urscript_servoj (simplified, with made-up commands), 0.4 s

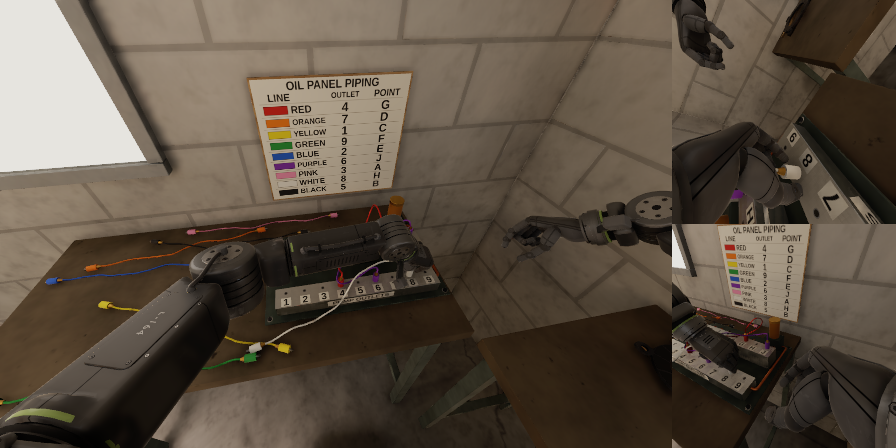R joints 70 82 -74 87 129 -59 -12, 490 -387 177, -19 55 -82, 96 27 -4, 17, tips 13 19 105, 13 60 105, 5 36 62, -8 34 55, -18 33 50. L joints 71 -3 -86 72 57 -52 -6, 519 -192 64, 27 8 -96, -19 98 3, 18, tips 13 -18 105, 13 -61 105, 5 -36 63, -9 -34 56, -18 -33 50. Torso joints 746. Base. Head 0 42. Camera 137 -3 573, 74 0 -67, 0 -100 0
right: servoj([1.2196, 1.4383, -1.2842, 1.5210, 2.2468, -1.0257, -0.2047])
right: rq_move(202)
right: set_thumb([0.013, 0.019, 0.105])
right: set_index([0.013, 0.060, 0.105])
right: set_middle([0.005, 0.036, 0.062])
right: set_ring([-0.008, 0.034, 0.055])
right: set_little([-0.018, 0.033, 0.050])
left: servoj([1.2336, -0.0512, -1.4956, 1.2561, 1.0021, -0.9160, -0.1082])
left: rq_move(199)
left: set_thumb([0.013, -0.018, 0.105])
left: set_index([0.013, -0.061, 0.105])
left: set_middle([0.005, -0.036, 0.063])
left: set_ring([-0.009, -0.034, 0.056])
left: set_little([-0.018, -0.033, 0.050])
set_torso([0.746])
set_base([0.000, 0.000, 0.0000])
set_head([0.0009, 0.7331])

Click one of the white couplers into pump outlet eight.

right: servoj([1.1972, 1.4225, -1.3069, 1.7852, 2.1521, -0.9674, -0.0801])
right: rq_move(203)
left: servoj([1.3333, 0.0596, -1.4281, 1.4299, 1.1179, -1.0249, 0.0379])
left: rq_move(201)
left: set_thumb([0.012, -0.018, 0.105])
left: set_index([0.013, -0.060, 0.105])
left: set_middle([0.005, -0.037, 0.066])
left: set_ring([-0.009, -0.033, 0.057])
left: set_little([-0.017, -0.033, 0.049])
set_torso([0.745])
set_base([0.000, 0.000, -0.0005])
